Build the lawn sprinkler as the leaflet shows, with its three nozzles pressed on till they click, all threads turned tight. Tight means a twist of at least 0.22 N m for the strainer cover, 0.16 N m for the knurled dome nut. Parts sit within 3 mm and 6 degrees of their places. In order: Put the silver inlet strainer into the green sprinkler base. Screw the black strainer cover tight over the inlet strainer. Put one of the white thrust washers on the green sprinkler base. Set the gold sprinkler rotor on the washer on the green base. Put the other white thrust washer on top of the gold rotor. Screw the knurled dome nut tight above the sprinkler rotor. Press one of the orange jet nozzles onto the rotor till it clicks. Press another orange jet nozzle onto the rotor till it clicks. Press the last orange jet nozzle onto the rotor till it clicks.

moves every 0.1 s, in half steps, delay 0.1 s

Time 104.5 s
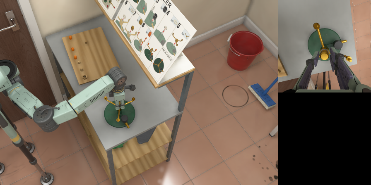C558 R481872461500600500533500405033e405827414

R499500502500390500500e502504501
R500500500500388500500e499494502
R500500500498392499500
R501500498500390500500
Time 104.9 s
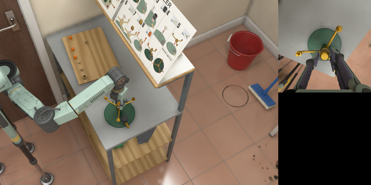C558 R481872462500600500589500454033e405828414

R500500500500390500500
R500500500500390500500e499490502
R500500500498390499500
R499500497498390499500
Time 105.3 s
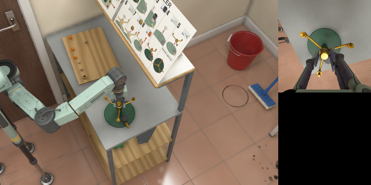C558 R481872462500600501595500530033e406829414

R500500500500390500500
R500500500499392502500e503498503
R500500500500388500500e498482504
R500500500498390499500
